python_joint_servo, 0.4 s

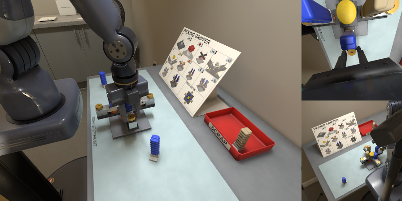R joints 21 31 120 0 29 58, 338 -106 128, 0 0 -100, 98 19 0, 33. Torso joints 538. Base. Camera 293 -478 466, 23 76 -61, 95 -31 -3
arm.servo_j([0.369, 0.539, 2.099, 0.006, 0.502, 1.007])
arm.gripper.move(0.033)
torso.move(0.538)
base.move(0.000, 0.000, 0.000)

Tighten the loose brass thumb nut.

arm.servo_j([0.372, 0.540, 2.100, 0.010, 0.496, 0.110])
